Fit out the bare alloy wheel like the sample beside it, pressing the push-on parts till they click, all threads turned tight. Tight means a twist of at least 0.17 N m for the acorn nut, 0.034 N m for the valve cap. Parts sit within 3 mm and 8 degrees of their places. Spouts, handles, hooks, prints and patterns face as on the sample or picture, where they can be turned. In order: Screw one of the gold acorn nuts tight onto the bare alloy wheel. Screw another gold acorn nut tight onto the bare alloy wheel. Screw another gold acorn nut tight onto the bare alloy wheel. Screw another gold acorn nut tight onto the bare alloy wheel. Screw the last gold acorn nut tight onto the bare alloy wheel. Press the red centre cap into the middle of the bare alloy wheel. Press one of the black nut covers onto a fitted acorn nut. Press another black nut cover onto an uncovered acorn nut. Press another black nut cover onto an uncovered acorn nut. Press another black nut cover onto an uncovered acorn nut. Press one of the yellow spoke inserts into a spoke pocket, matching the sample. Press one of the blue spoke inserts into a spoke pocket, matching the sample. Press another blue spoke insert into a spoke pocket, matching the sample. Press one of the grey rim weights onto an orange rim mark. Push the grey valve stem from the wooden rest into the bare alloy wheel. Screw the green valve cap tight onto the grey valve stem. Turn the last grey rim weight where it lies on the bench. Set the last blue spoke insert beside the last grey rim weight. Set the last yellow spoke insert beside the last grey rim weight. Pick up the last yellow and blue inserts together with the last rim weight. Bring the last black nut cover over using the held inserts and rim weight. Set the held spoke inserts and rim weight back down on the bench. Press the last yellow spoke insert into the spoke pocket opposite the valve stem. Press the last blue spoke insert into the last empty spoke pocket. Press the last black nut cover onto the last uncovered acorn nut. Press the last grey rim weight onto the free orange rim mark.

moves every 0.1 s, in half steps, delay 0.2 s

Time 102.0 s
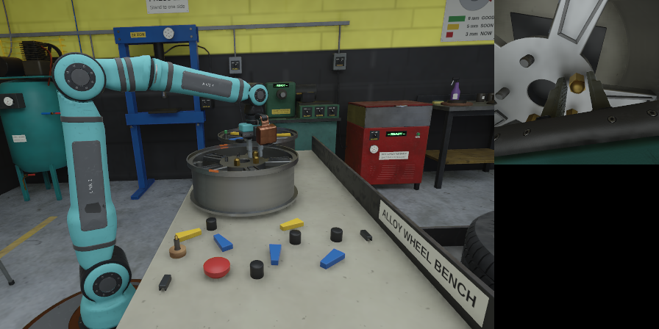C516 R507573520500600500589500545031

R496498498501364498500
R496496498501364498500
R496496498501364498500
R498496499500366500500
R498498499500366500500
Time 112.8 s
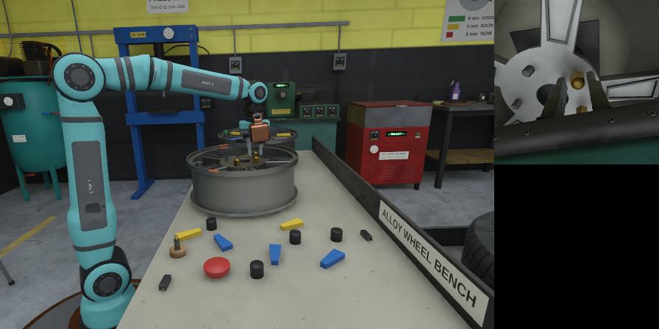C516 R507570520500600500599500510031

R454458540504454500500
R446472547506428501500
R442482549507410504508
R439488550508396506500
R439490550507392508500
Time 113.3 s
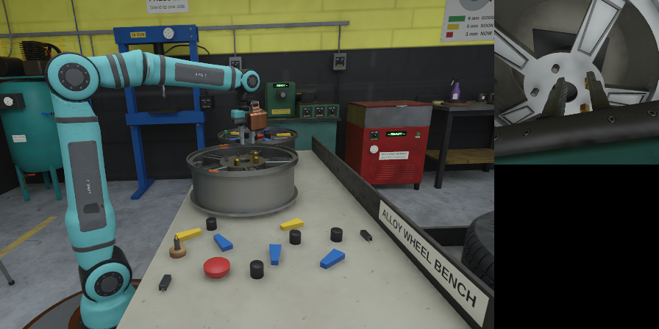C516 R499561528499600502592500540031

R438492549507388508500
R438492548507388508500
R436494549505386509500
R438494548504388511500
R439496546501388512500
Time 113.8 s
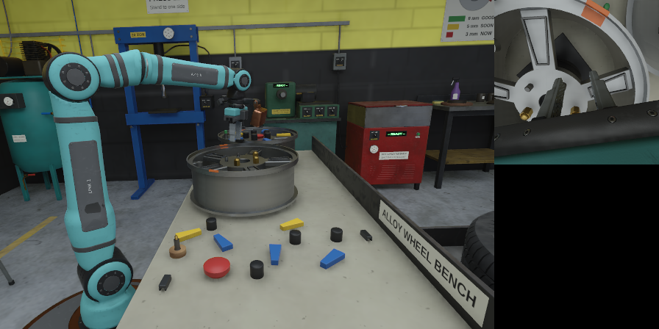C516 R488559537492600503543501590039

R440498544499388511500
R440500544497388510500
R440498544497388510500
R442500545496388509500
R445504544494388508500
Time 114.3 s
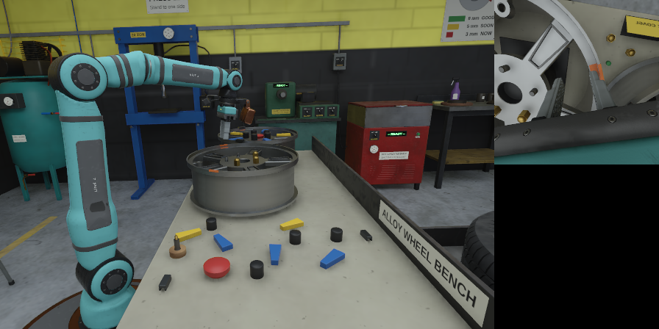C516 R475559547486599493463501593039

R446510542492386507500
R448516541493388505500
R454526540491388505500
R458536535490388502500
R469548531491388500500
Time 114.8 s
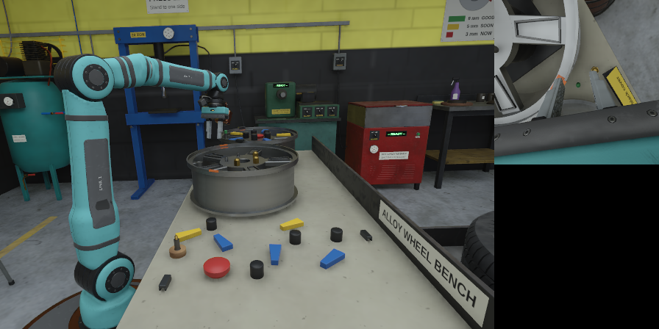C516 R463561557494597477404500528039

R476558526492388498500
R484564519492394498500
R490568515493402496500
R495568511495414497500
R496568507496426496500
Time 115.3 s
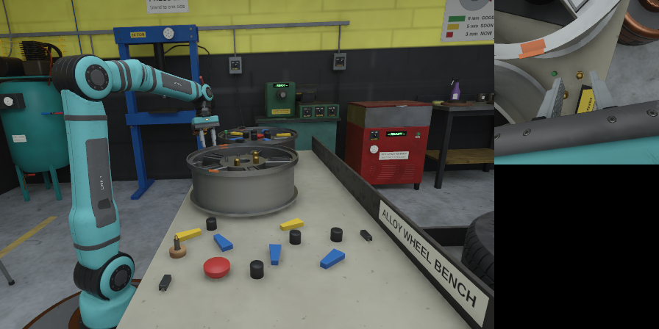C516 R457573564515595474413500450039

R497564505497442496500
R497560505499456497500
R498554504501472498500
R499550502501484498500
R500542500
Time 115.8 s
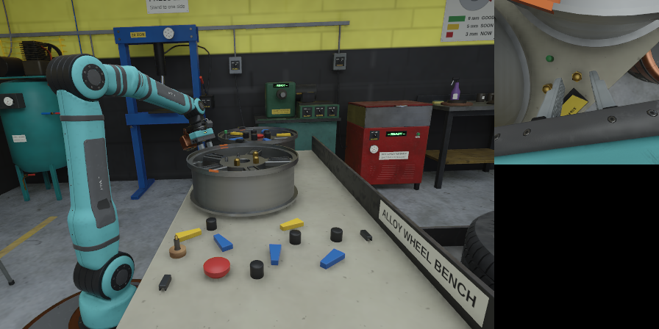C516 R457587565528594481445500416039

R501536498500498500500
R499522497
hold
hold
hold
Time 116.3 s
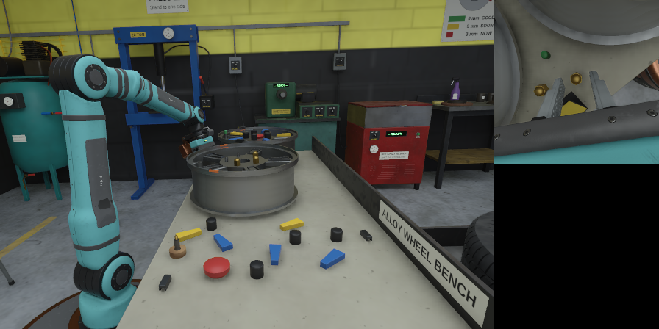C516 R457595566530594482449500414039

hold
hold
R500498500
R501498498
hold
R501498498
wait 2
R501514503500510500500
R501528507500520500500
R501540507500520500500
R500540504
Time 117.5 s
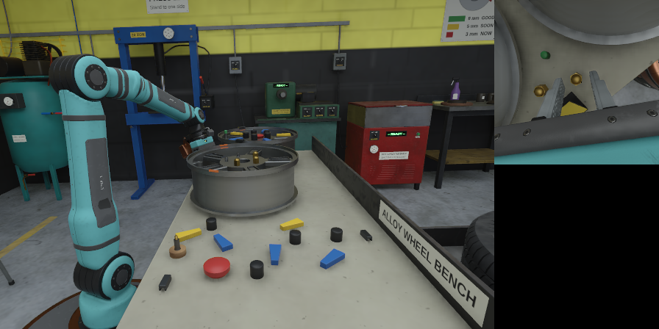C516 R457595566530594483449500414039

R500536500
R499532497500502500500
R501526498
R499522497
R498514499
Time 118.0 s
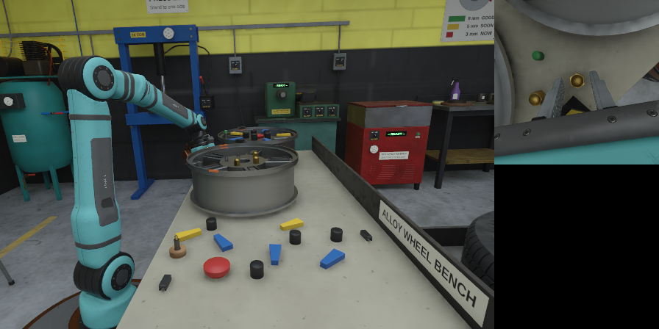C516 R457603567528594480441500419039

R498508499
hold
hold
R501498498500500500461
hold
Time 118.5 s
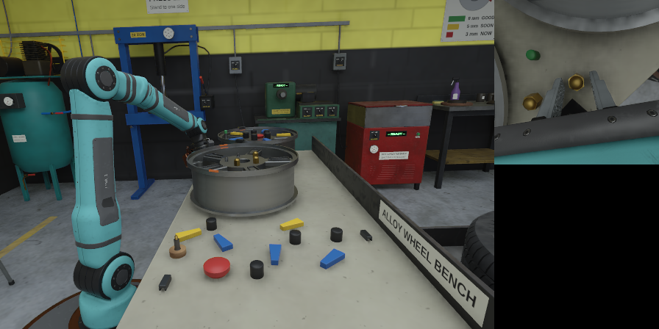C516 R457607567528594479441500419039

hold
hold
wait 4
R499478497
R501452494
R504416491502494501500
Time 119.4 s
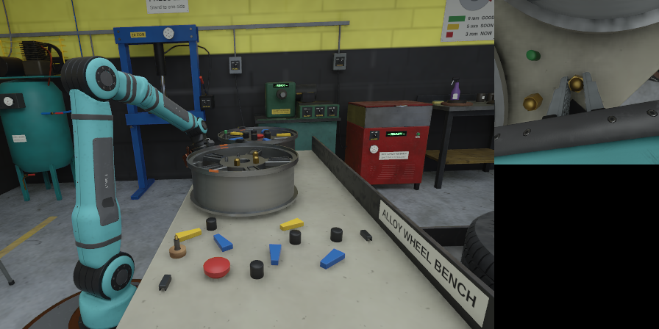C516 R457607567528594479441500419020

R508390488500488500500
R511370487500474500500
R513362487500462500500
R515356487501452498500
R517356484501448498500
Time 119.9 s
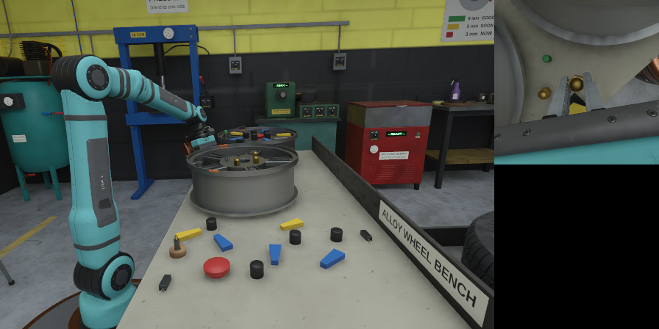C516 R458594566528594481444500417020

R523362476501446498500
R533376461500446500500
R553418434500446500500
R570462412500448500500
R583500396499448497500
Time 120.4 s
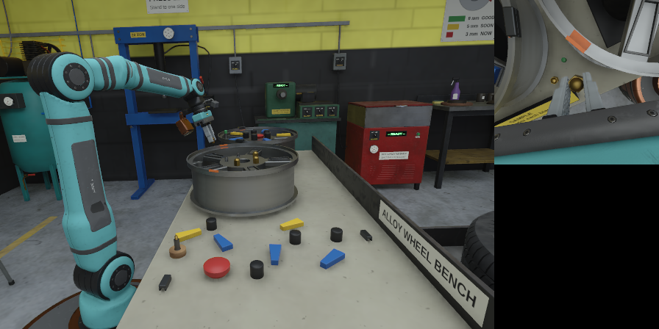C516 R462565563533594492476500403020

R585514392499448497500
R583522391499452497500
R581524395500460500500
R571524406500472500500
R559524422498484499500
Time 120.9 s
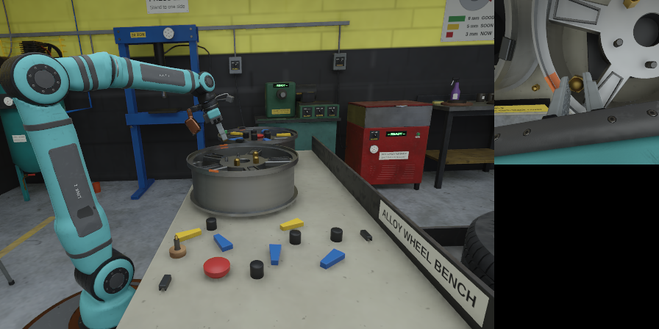C516 R477559544534594505515500401020

R541524444
R525524463
R512516481500500500500
hold
R499500497
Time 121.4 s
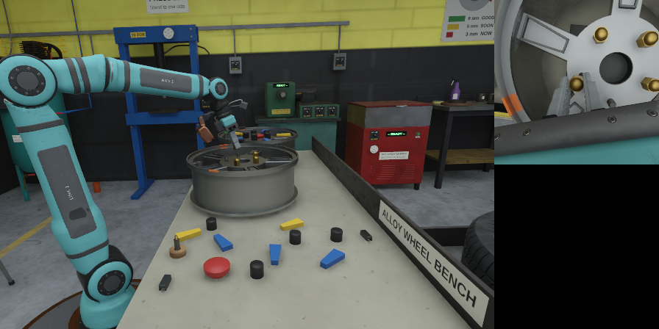C516 R490564527532594511531500405020

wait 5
R498498499
hold
hold
R498500499
R500502500
R500506500
R500508500
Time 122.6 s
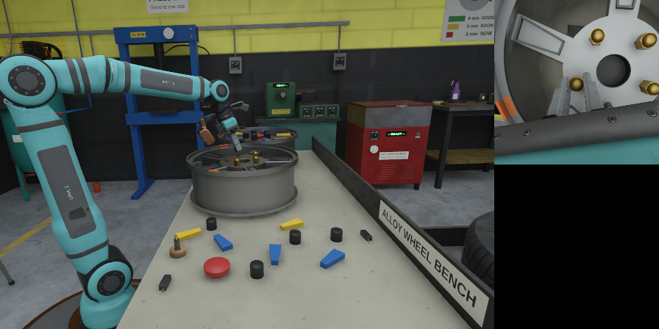C516 R491566526532594511531500405020

R498510499
R498510499
R498512499
R498512499
R498512499
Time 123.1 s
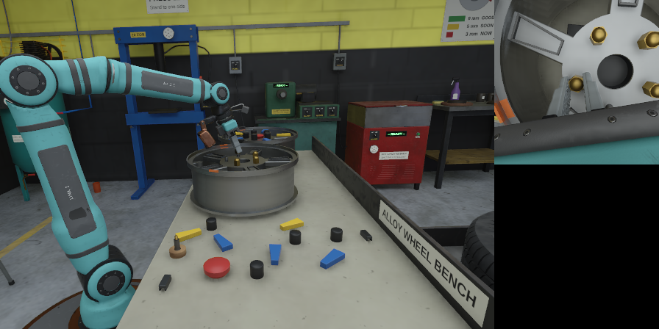C516 R491568526532594511531500405020

R498510499
R499508497
hold
hold
R498500499
